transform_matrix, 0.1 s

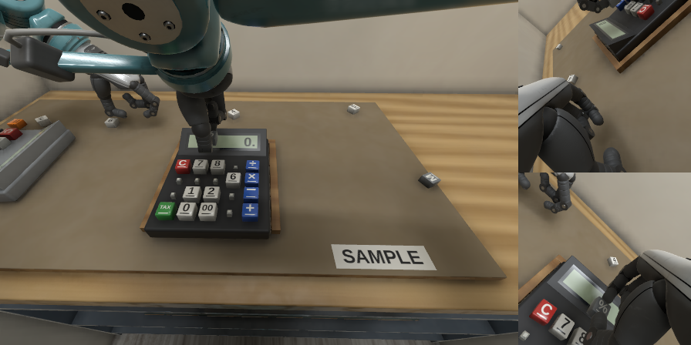R 487 132 941, 0 0 -100, 98 17 0, 7, tips 18 31 106, 18 61 108, 7 45 63. L 582 344 893, 0 0 -100, -22 97 0, 20, tips 16 -22 106, 17 -72 108, 6 -43 74. Base. Head 11 47. Camera 258 15 1131, 67 13 -73, 19 -98 0
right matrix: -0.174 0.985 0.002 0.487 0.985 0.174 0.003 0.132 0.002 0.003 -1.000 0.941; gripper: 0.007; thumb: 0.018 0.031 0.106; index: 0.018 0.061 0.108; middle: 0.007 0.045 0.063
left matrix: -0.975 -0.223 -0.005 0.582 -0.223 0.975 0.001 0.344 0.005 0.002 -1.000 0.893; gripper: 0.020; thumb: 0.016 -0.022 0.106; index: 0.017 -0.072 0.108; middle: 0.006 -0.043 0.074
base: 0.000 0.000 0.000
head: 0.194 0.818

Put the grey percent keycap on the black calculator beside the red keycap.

right matrix: -0.176 0.984 -0.002 0.447 0.984 0.176 0.003 0.157 0.003 -0.001 -1.000 0.938; gripper: 0.000; thumb: 0.018 0.033 0.104; index: 0.019 0.055 0.106
left matrix: -0.975 -0.223 -0.004 0.582 -0.223 0.975 0.001 0.344 0.003 0.002 -1.000 0.893; middle: 0.007 -0.043 0.074
